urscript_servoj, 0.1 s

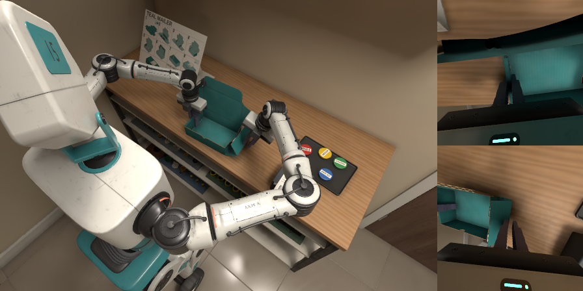R joints 91 42 -95 86 105 -75 38, 519 -166 866, -2 30 -95, 4 -95 -30, 12. L joints 92 25 -102 84 93 -79 61, 506 113 818, 0 1 -100, 4 -100 -1, 9. Torso joints 304. Base. Camera -5 -419 1701, 44 34 -83, 59 -81 -2
servoj([1.5925, 0.7377, -1.6567, 1.4967, 1.8335, -1.3061, 0.6717]) # right
rq_move(231) # right
servoj([1.5994, 0.4355, -1.7778, 1.4744, 1.6173, -1.3872, 1.0706]) # left
rq_move(236) # left
set_torso([0.304])
set_base([0.000, 0.000, 0.0000])

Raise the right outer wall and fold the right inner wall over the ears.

servoj([1.6131, 0.6938, -1.6561, 1.4987, 1.8235, -1.3220, 0.7242]) # right
rq_move(167) # right
servoj([1.5886, 0.4287, -1.7790, 1.4667, 1.6187, -1.3755, 1.0634]) # left
rq_move(238) # left
set_base([0.000, 0.000, -0.0001])
